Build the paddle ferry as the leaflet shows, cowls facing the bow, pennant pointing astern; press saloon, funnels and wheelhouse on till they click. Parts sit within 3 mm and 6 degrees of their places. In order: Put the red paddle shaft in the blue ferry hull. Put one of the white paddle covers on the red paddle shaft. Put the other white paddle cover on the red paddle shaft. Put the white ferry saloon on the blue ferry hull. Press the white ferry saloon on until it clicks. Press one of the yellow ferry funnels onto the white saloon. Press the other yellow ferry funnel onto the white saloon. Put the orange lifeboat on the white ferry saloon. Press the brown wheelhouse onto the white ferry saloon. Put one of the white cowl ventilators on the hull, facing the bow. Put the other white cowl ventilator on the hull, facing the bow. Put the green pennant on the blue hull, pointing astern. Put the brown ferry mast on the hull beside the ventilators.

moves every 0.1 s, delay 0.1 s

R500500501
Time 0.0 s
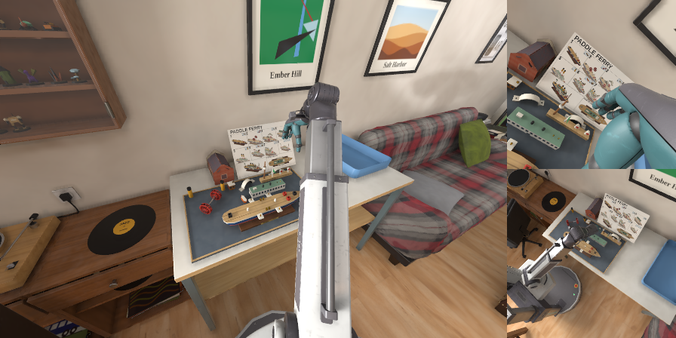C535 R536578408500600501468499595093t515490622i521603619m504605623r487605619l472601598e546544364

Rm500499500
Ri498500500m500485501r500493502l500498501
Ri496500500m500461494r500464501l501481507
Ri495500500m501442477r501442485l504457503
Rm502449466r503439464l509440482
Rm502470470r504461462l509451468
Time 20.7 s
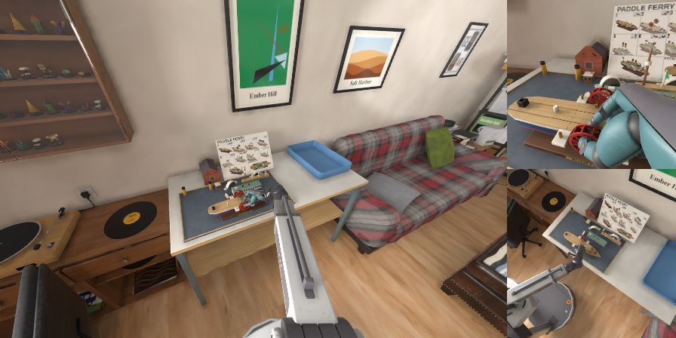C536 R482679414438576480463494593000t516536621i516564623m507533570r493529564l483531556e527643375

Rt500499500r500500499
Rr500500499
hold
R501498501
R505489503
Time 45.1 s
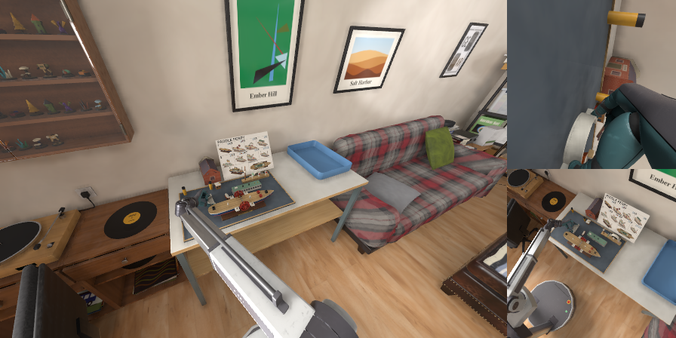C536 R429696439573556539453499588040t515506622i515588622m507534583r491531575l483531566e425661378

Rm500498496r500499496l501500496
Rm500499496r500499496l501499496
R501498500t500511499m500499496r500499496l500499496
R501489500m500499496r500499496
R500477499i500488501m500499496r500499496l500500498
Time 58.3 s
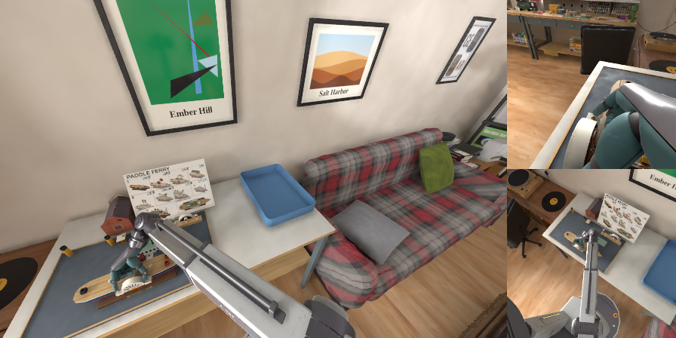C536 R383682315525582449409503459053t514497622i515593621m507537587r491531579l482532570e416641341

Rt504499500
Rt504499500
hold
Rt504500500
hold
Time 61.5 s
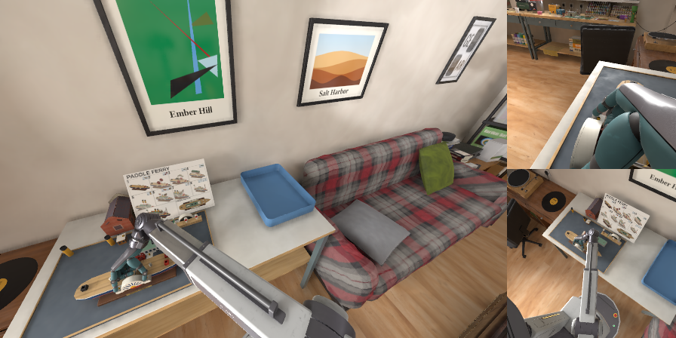C536 R383683314525582449409502459051t514499621i515593621m507537587r491531579l482532570e416641341

hold
hold
hold
hold
Rt500500499
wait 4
Rt500500501
hold
Rt500501501
Rt500501501
hold
Rt500501500
hold
Rt500502500
hold
hold
Rt500501500
hold
R501498501
R503496501
R503491502
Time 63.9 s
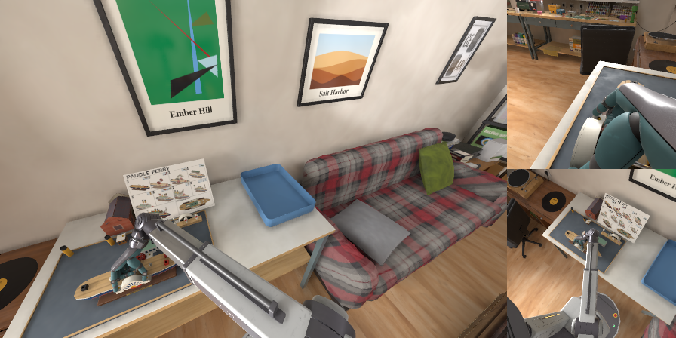C536 R383682314525582449409502459050t515500622i515593621m507537587r491531579l482532570e416641341

R501483504
R499478511501500501500t500501500
R501478523504499502500
R504484535508499503500
R509493545512499506500
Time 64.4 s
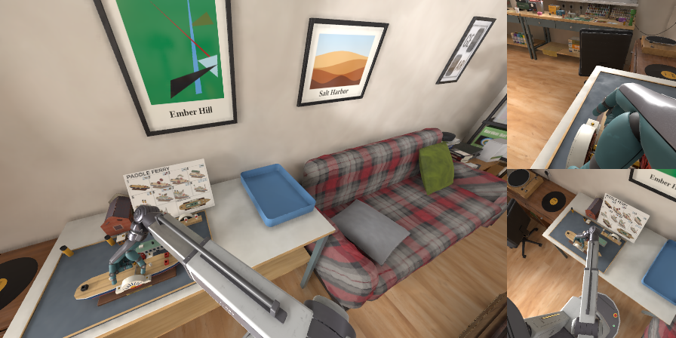C536 R384673321524585453409502459049t515501622i515593621m507537587r491531579l482532570e417631347

R513500550515499507500t500503500i500502500r500500499
R514501552516499508500t499500500i501505499
R513500550516499508500t500499500i500501500
R512498542515499507500t500502500i500499500
R511497537515499506500t501507500i500493501m500499497r500499497l501500499
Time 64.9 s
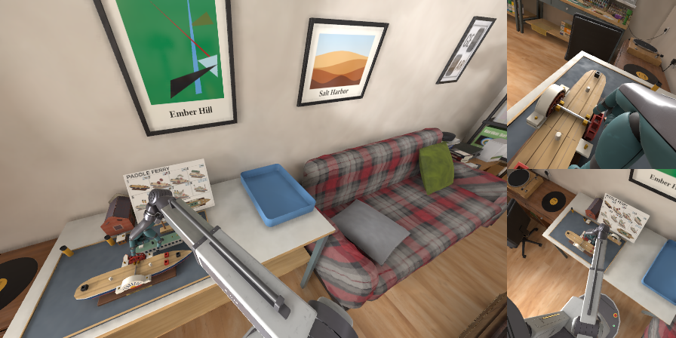C536 R389673348511597477409501458050t515501622i515596621m507537587r491531578l482532570e427626359

R511497537515499507500t500499500i500499500m499500500r500500499l500500501
R511498538516499507500t500501500i500500501
R512500539517499508500t500501500i500497501m500500502r500500501
R512504540518499508500t500499500i500499500
R512507543517499509500t500496500i500502500
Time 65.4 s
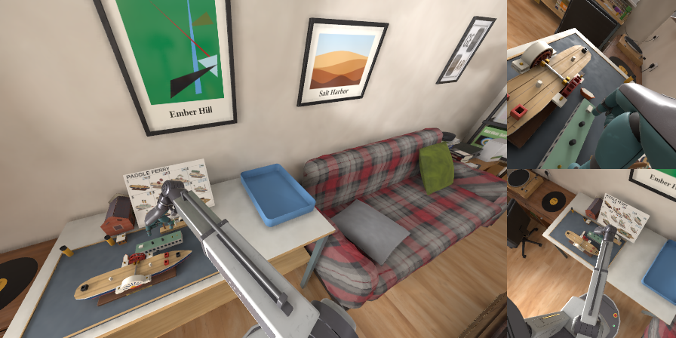C536 R394672369498600506410501457044t515505622i515591622m506536587r491531578l481532570e437624364

R512508544516499508500
R513509544515499507500
R513510543514499507500r500500499
R512510542512500506500
R510509539511500505500
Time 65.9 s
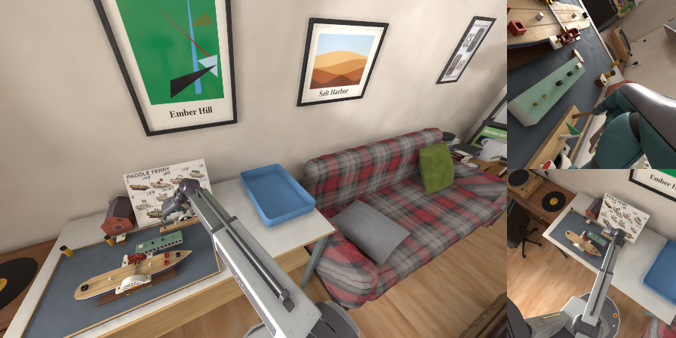C536 R399676390485594530411500455050t515501622i515595621m506536587r491531579l481532570e446629372

R508507530508500504500
R506505519505500503500
R504502510503500501500
hold
R500499500
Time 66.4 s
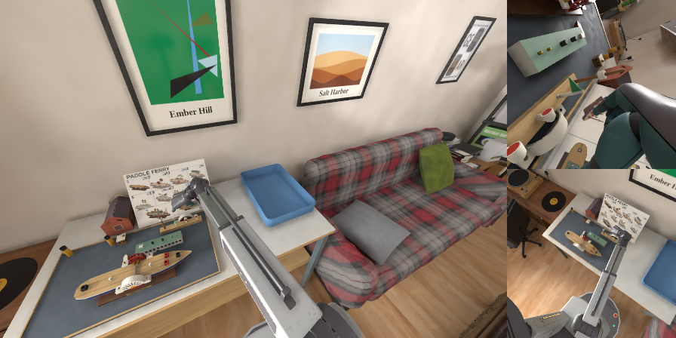C536 R402679405479588542411501455050t515500622i515595621m506536587r491531578l481532570e451633379

hold
hold
R501508500
R502518499500500501500
R502524499
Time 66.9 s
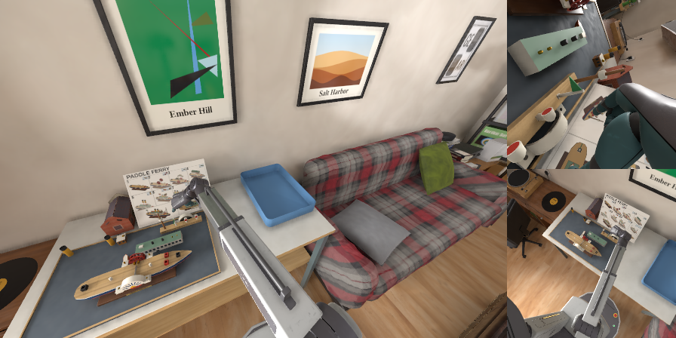C536 R402682404479588542411501455050t515500622i515595621m506536587r491531578l481532570e451636378

R502525499
R501524500499500500500
R501522500
R501518501
R501513500
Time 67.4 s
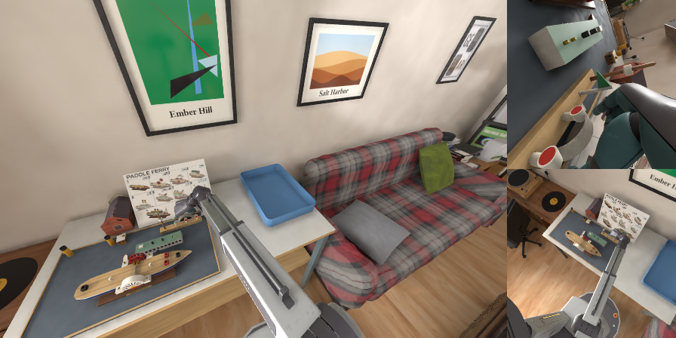C536 R402694404479588542411500455050t515500622i515595621m506536587r491531578l481532570e451647378

R501506501
hold
hold
Rt501504500i500497501
Rt501505500i500495501
hold
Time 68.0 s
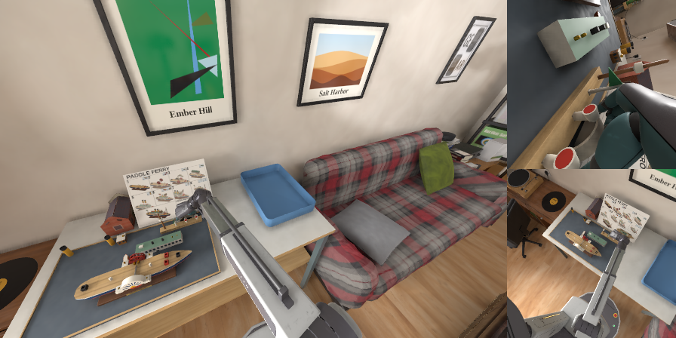C536 R402697404479588542411500455049t514501622i515593621m506536587r491531578l481532570e451648379

Rt501505500i500499500
Ri500501500
Ri500502500
Rt501503500i500503499
Rt501503500
Ri500501500
Rt501503500
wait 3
Rt501499500i500498500
Rt501503500i500493501m500499498r500499498l501500499
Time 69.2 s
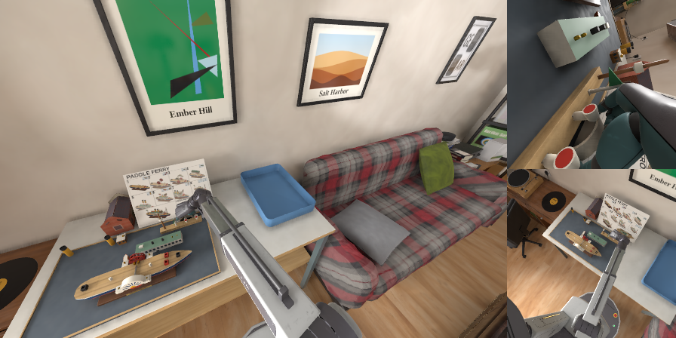C536 R402697404479588542411500455043t514507621i515595621m506536587r491531578l481532570e451648379

Rt501507501i500491502m500498496r500499496l502499496
Rm500498496
Rt502513499i501487501m500498496r500499496l502500496
Rm500498496r500499496l502500496
R500501501m500498496r500499496l501499496
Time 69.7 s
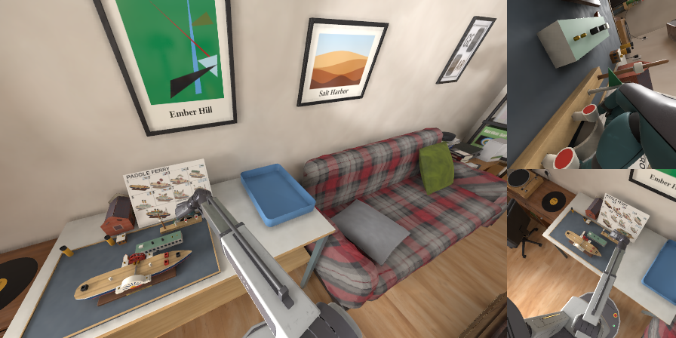C536 R402696404479588542411500455038t514509622i515590622m506534582r491530575l483531565e451648379

Rt501512499i500488501m500499496r500499496l501499496
Rm500499496r500499496l500499496
Rm500499496r500499496
R501495501m501499496r500499496l500500498
R501484501m501499496r500499496l501501498
R500470500
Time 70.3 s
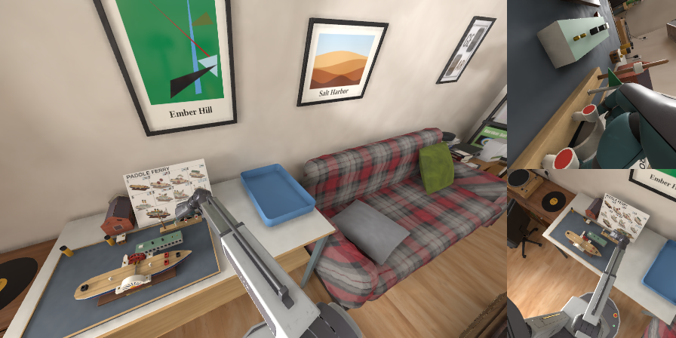C536 R402695404479588542411500455036t514509622i515590622m507531575r492528568l483530559e451646378

R499459498m500500497r500500496l500501499
R498451496
R498447495
R496447492m500501498r500501498
R494447488
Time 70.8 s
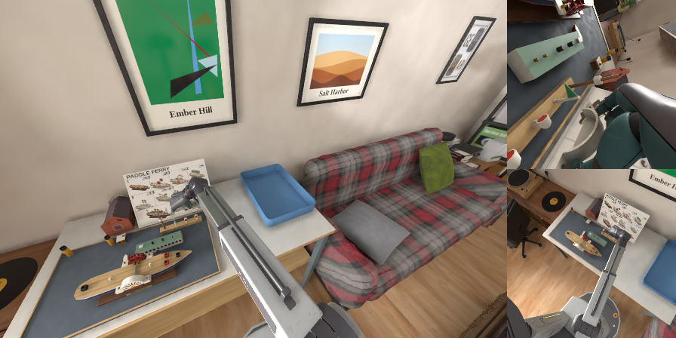C536 R401671401479588542411500455036t514509622i515590622m507531571r492528565l483531557e450624376

R490454479
R485466468500501501500
R483479463
R483491463500501500500
R482497462
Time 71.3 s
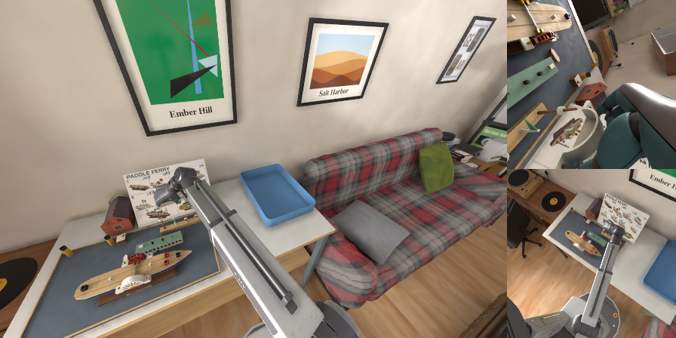C536 R394653386479588542410500456037t514509622i515590622m507532570r492529565l483531556e444611360

R480500457499501500500
R478500453
R478500451500501501500
R478501451500501501500
R478504451
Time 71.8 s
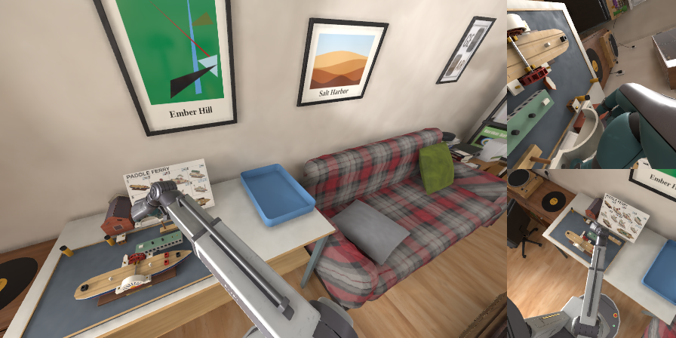C536 R383653361480588543409500458037t514509622i515590622m507532570r492529565l483531556e436611338

R480514456499501500500
R484529465
R489540476
R494544486
R497539493
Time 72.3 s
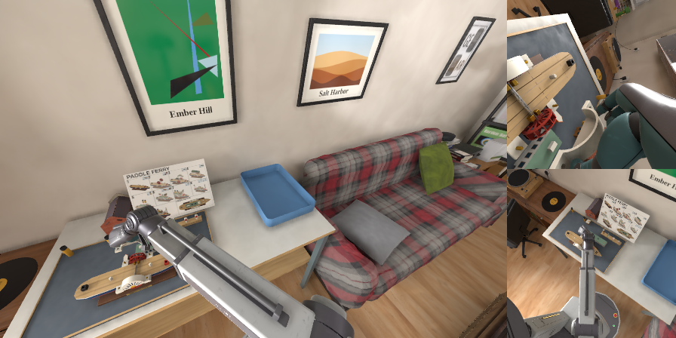C536 R375664343481589542409499459037t514509622i515590622m507532570r492529565l483531556e430620324

R499530497
R501519500
R501508501
hold
hold
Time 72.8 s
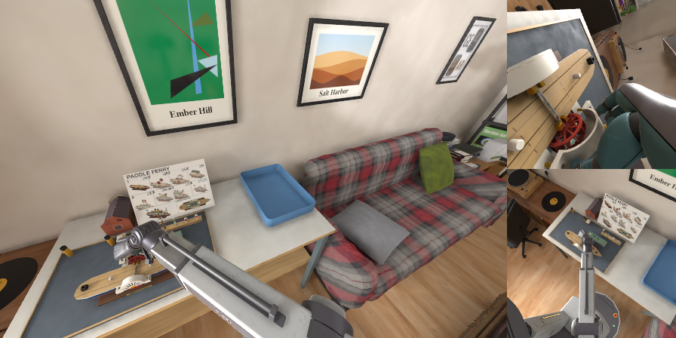C536 R374678341480589542409499459037t514509622i515590622m507532570r492529565l483531556e430632322

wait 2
Rt499512499i501488501r500500498
R502501501500501500500
R503502500
R502503500500501499500
R501504501
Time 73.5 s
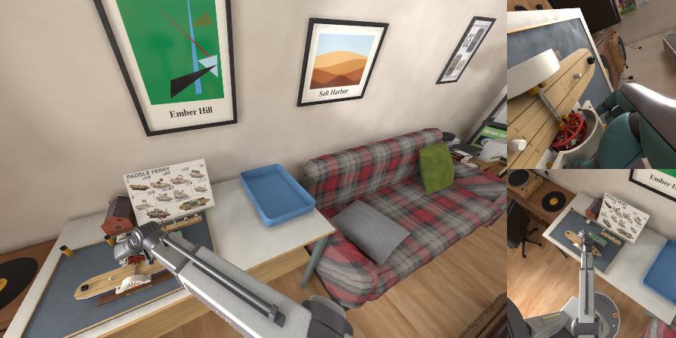C536 R374678341481589542408499460037t513509622i515590622m507532570r492529564l483531556e430632322

R501505501t502512499
R501505501
R501504501
R501504501
R501505501
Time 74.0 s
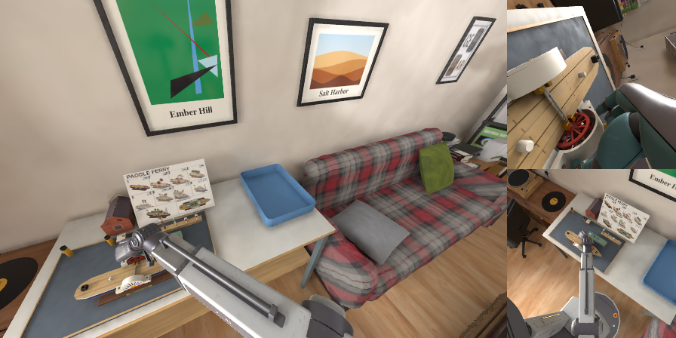C536 R374681341482589542408500460037t514509622i515590622m507532570r492529564l483531556e430634322

R500505501
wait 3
Rt501506500i501494501r500500499
R501500502t500501500i500501500r500499500l501500500
Rt500499500r499500500l500500499
Rt500499500r500500499l499500500
Rt500499500i500499500r500501500l500500501
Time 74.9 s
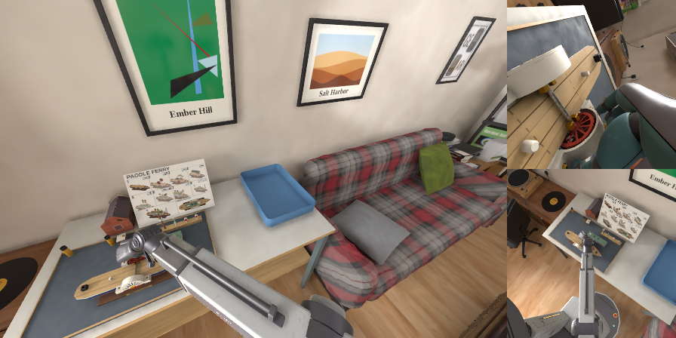C536 R374682341482589542408500460040t513507622i515592622m507532570r492529565l482531556e430635322

Rt500498500i500501500l500500501
Rt500494500i500504499m500500501r500500501l501500501
Rt501493500i501505499m500501508r500501506l500500506
Ri500501500m499501511r500501507l500500509
R502495499i500498500m499502511r500501505l500501510
R503487495i500497501m499503509r499501503l500501505
R505480494498502500500t501500500m500503506r499501503l500501504
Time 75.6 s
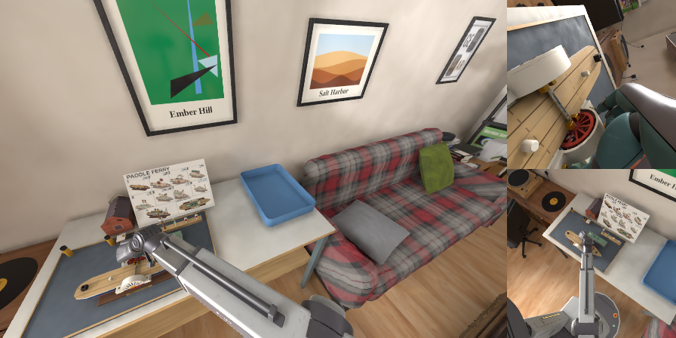C536 R375681340482589542408500460048t514500622i515594621m506534581r492530572l482531565e431633321

R508476496496505500500i500499500m500502504r499501503
R509478501494508499500t500502500i500499500r500501503
R509485506493510498500r500501502l500501502
R507491508493509499500t500502500r500500502l500501502
R506495508494507499500
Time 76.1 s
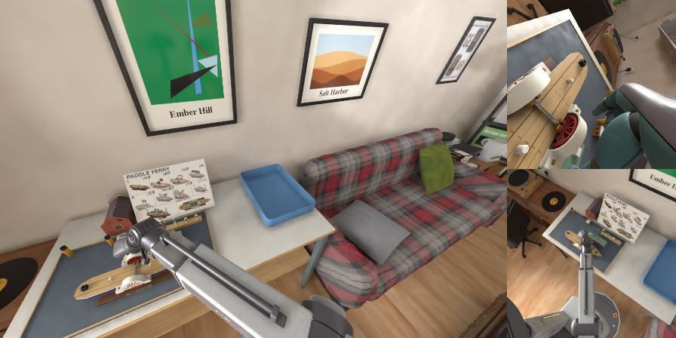C536 R379671339488593536404499472047t515502622i515592621m506536586r491532577l482532569e433625321

R504497506496505499500
hold
hold
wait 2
Rt500499500i501502500m500503506r500500502
Rt500495500i503506499m498516522r499505517l500501507
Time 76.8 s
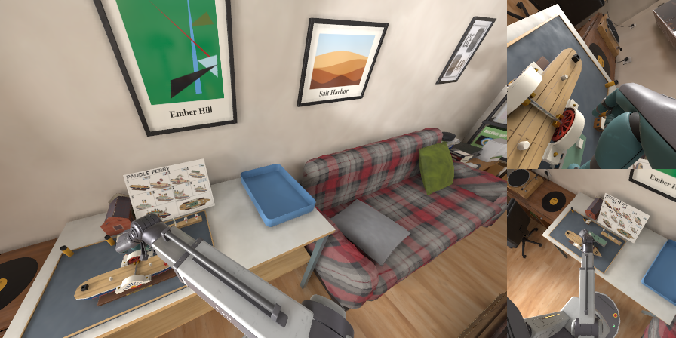C536 R380670341491594532403498478047t515503622i515593621m506537588r491531578l482533570e433624322

Rt500490500i505509498m498537533r497526537l496514526
Rt500489500i505509498m498557529r496552540l492542535
Rt500492500r497564524l490561522
Rm500531503r499546507l493549506
Rm500516500r500527497l498528495
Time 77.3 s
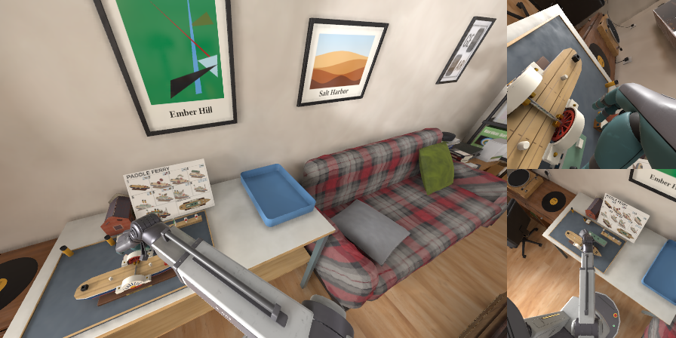C536 R380670341491594532403498478093t515491622i521603619m504596623r487594622l472588604e433624322

Rl501511496
Rt500501500m500504500l501507496
R503501504497503500500l500504498
R505502508495507500500t500502500i500498501m500499500r500499500l500501499
R508502512492511500500t500504501
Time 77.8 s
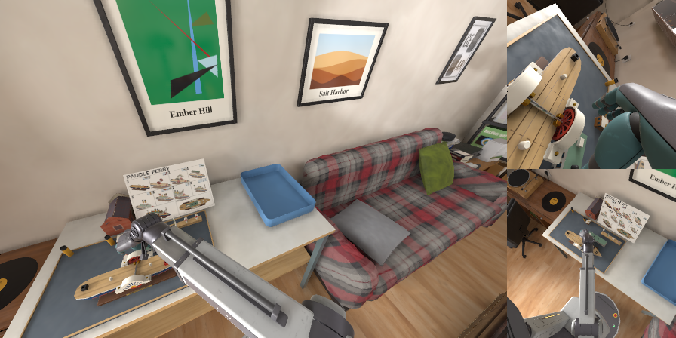C536 R381671342493595529402498483093t515491622i521603619m504604623r487605619l472601599e433624324

R509503514490513500500t500508501i500496501m500498500r500497500l500499501
R510504515489514500500t500502500i500498501m500498500
R511503515489514500500t500501500m500501500r500497500l500498501
R511502515489515500500t500505501i500497501m500499500
R510501515489515500500t500501500i500501500m500498500r500497500l500499500
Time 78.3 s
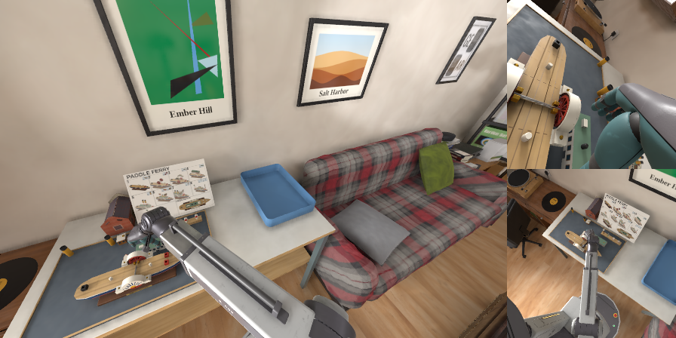C536 R386673349498599511400497509090t515497623i521599620m504603623r487600620l472598600e436625331

R510499514489514501500t500501499i500498500m500496499
R509497513489514502500t500500499i500498501m500496500r500497500
R509496512491513502500m500496500
R508497511492512503500t500503500i500500501m500499500r500497500l500498502
R508497511491512504500t500501500i500501500m500499500r500499500l500502499
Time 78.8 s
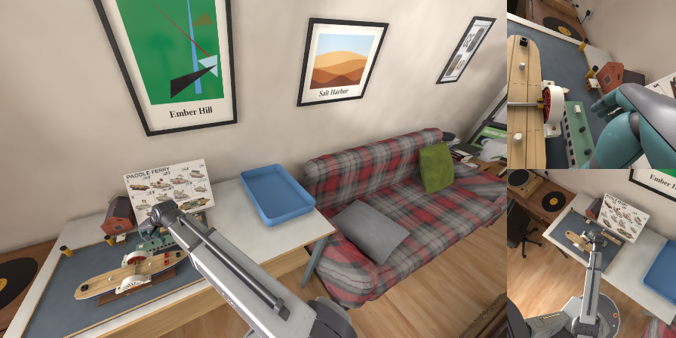C536 R391671354495600493406498534083t515499622i521597621m504598623r488596620l472598600e441624337

R509498511490514504500t500503500i500498501m500496500r500497500l500501500
R510500511490515504500t500501500i500499500m500499500r500498500l500498501
R510501512491515505500t500505500i500497501m500499500r500497500l500494503
R509503511491514506500t499500500m500499500r500499500l500499500
R510504511491514507500t500503500i500496501m500495500r500497500l500499500
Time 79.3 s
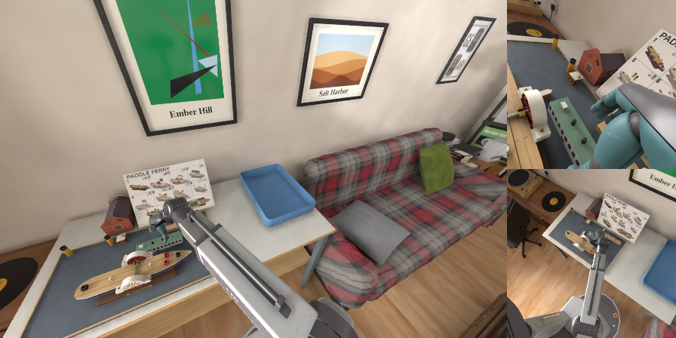C536 R395672359482596478418498558078t515503622i521595622m504596623r488593620l472595602e447626341

R510506511491515507500t500502500i500495501l500498501
R511507512492515507500t500503500i500495501m500495500r500496500
R512508513493515508500t500503500m500496500l500497502
R512510513493514508500m500499500r500496500l500495502
R513511514493514509500t500507500i500497501m500498500l500495502
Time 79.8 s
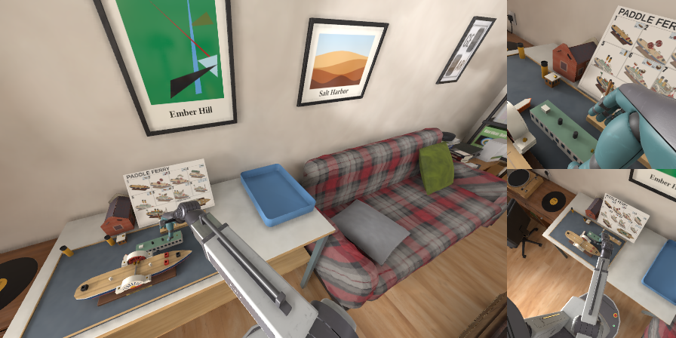C536 R399675364464589472435498576069t515506622i521589623m504589623r488589620l472592603e454631342

R513511514493515509500t500501500m500497500l500499500
R514512514494515509500t500502500i500497500m500496500r500498500l500498501
R513511513495513508500i500499500m500499500r500498500l500497501
R510509510496510506500t500506499i500497500m500499499
R507506507497506504500t500501500i500499500m500498500l501502499
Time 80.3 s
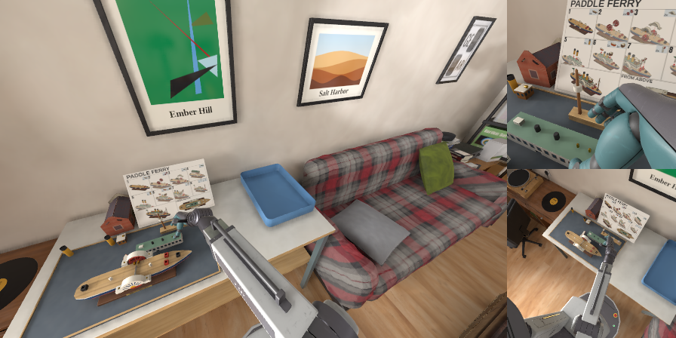C536 R405681372443578474458499591061t515510622i521585623m504586623r488585620l472586605e465642343

R503502504499503502500t500501500m500499500l501500500
R501500502t500505500i500497500m500497500
Rt500500499i500501500m500499500
Rt500498500i500501500
R499502500m500501500
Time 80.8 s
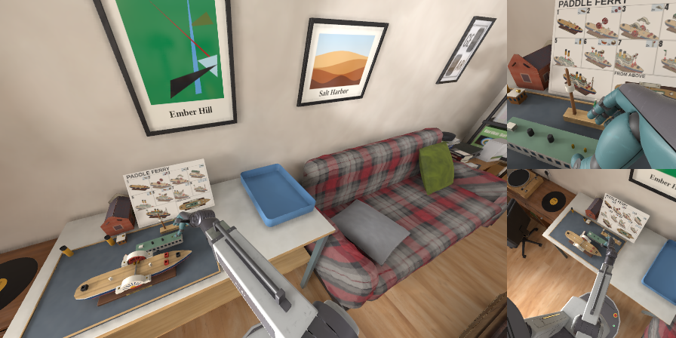C536 R405681373441576475460500592057t515513622i521584623m504584623r488585620l473587605e465643343

R494507497
R489512494500500499500
R485516493
R484517493
R484517494
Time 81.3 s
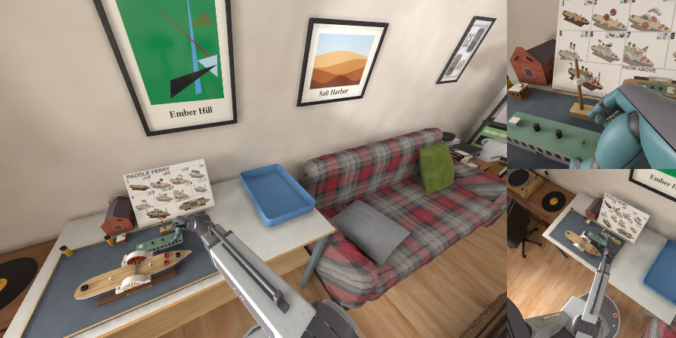C536 R399688369441577475460500592059t515510622i521585623m504585623r488585620l473586605e460648340

R486516495
R489512496
R492509497
R496504499500499500500
hold
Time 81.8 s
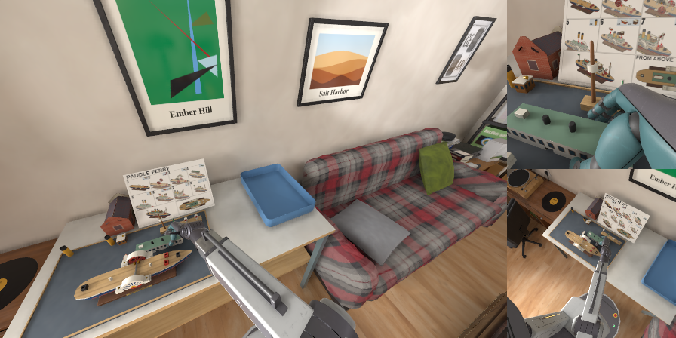C536 R394694367441577475460500592059t515510622i521585623m504584623r488585620l473587605e455653339

Rl499499500
Rt500502500i500499500m500498500r500498500l499500500
Rt500505500i500497500m500495500r500495500l500501500
Ri500497500l500504499
Ri500497500m500495500r500495500
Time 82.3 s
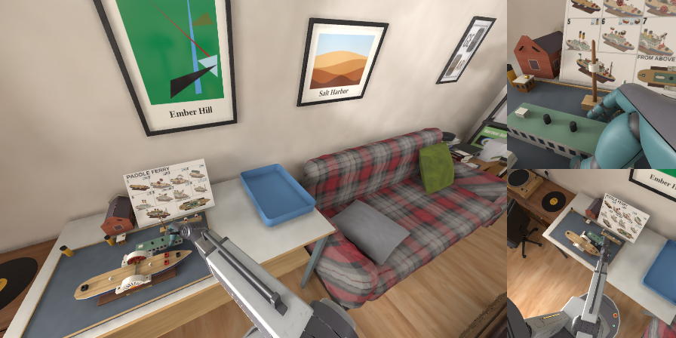C536 R394694367441577474460500592053t515514622i521582623m504581623r488581620l472588605e455653339

Rt500502500i500497500m500495500r500495500
Ri500497500m500495500r500495500
Rt500502500i500497500m500499500r500495500
Rt500499500i500497500m500501500r500495500
Rt500498500i500496500r500498500
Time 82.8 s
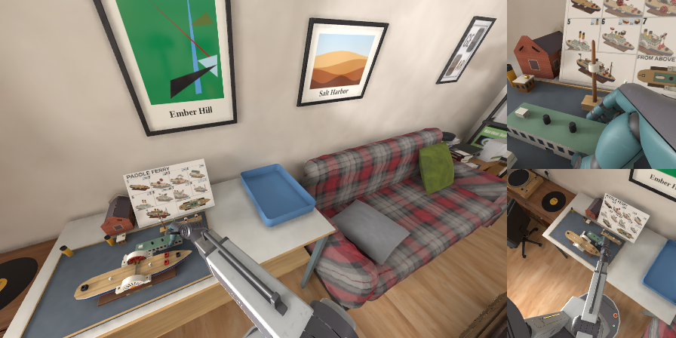C536 R394694367441577474460500592048t515515622i521578623m504577623r488575620l472590604e455653339

Ri500495500r500500499
Ri500493500r500501500
Ri500495500
Rt500507499m500498500
Rt500513498i500495499m500497499r500498500
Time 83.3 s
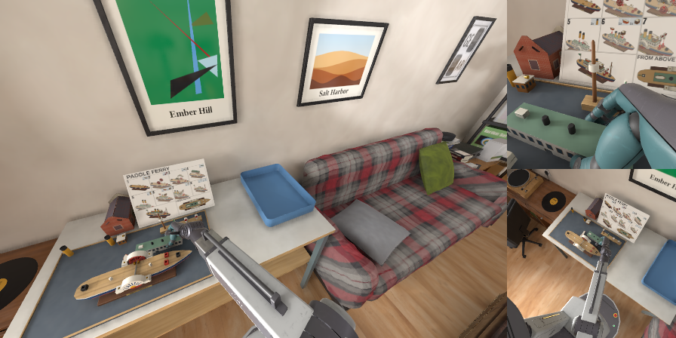C536 R394694367441577474460500592048t515513622i521573623m504578623r488575620l472590604e455653339

Rt501517497i500493499m500496499l500499500
Ri500491498r500498499
Ri500489499m500497500r500497499l500501500
Rl500504499
Rr500498500
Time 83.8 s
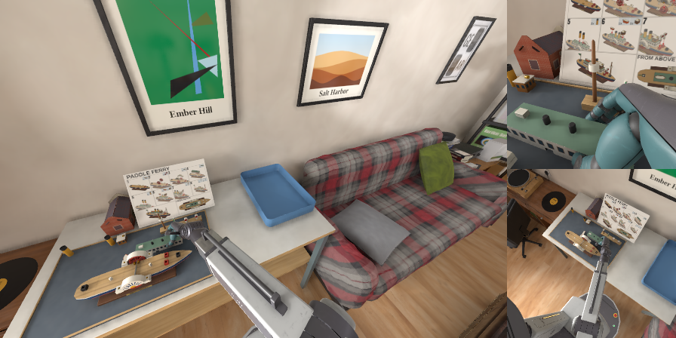C536 R394694367441577474460500592044t515516622i521574623m504575623r488574619l472590604e455653339

R501497501i499489498l500501500
R500487501
R502476501
R507465502499503500500
R512457504500505500500
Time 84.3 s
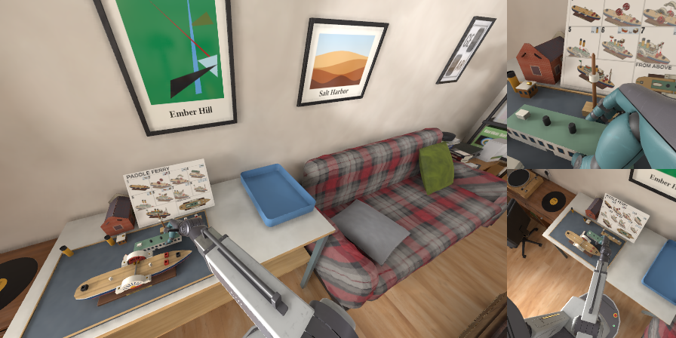C536 R395685367441577475461500592044t515516622i521574623m504575623r488574619l472591603e456645338

R519452506500508500500
R524451508500510500500
R527453512500513500500
R527458516500515501500
R526468522500517501500
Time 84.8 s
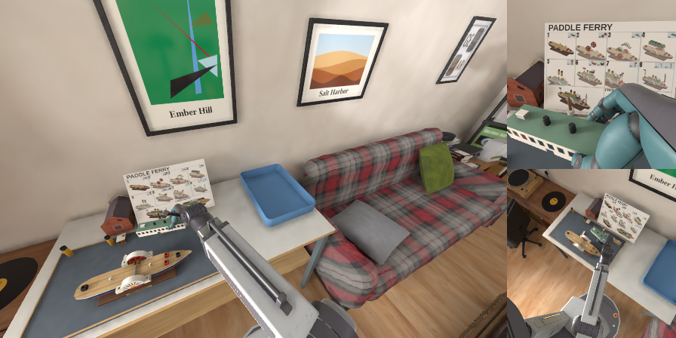C536 R407660373437577488481500598044t515516622i521574623m504575623r488574619l472591603e464625335

R525478527500518500500
R525489529500519500500
R526496529500520500500
R527500527500520500500
R528501525500519500500
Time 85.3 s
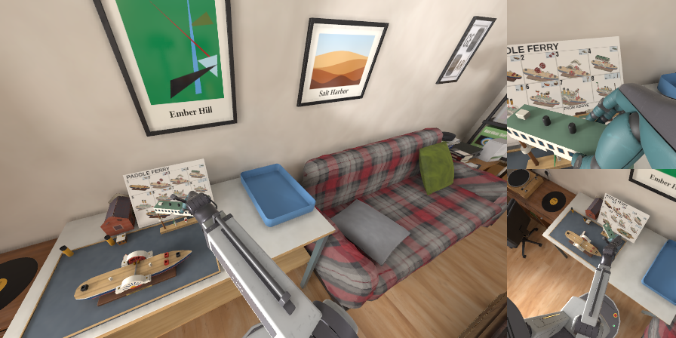C536 R421654387437577510516500599044t515516622i521574623m504575623r488574619l472591603e468620336

R530501524500519500500
R532501522500520500500
R534501521500520500500
R535501519500520500500
R536501518500520499500
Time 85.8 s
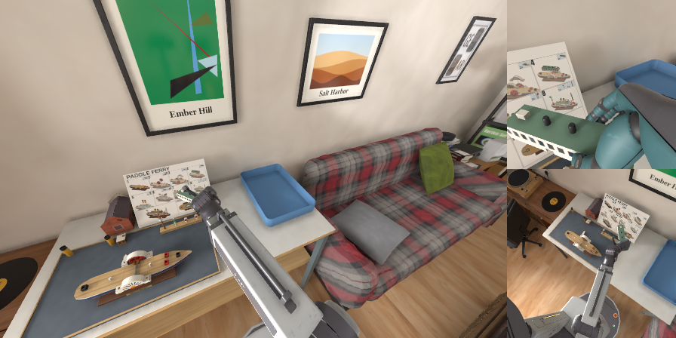C536 R438654399444577531549501587044t515516622i521574623m504575623r488574619l472591603e471620339

R538501517500520499500
R540501515500520500500
R541502513500519500500
R542502512500519499500
R543501511500520499500
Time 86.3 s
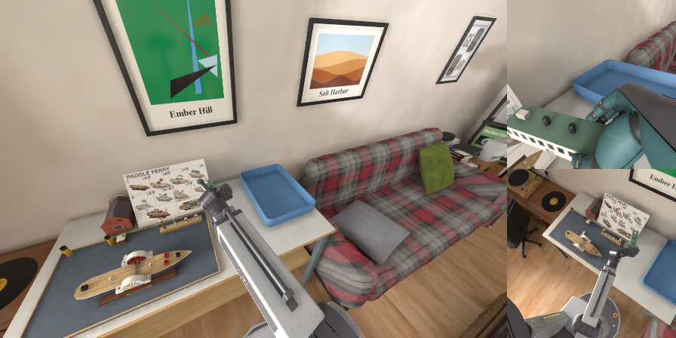C536 R459654407458577549576500565044t515516622i521574623m504575623r488574619l472591603e476620342

R544501509500520500500
R545501507500520500500
R546502506500520499500
R547502504499520499500
R548502502499520499500
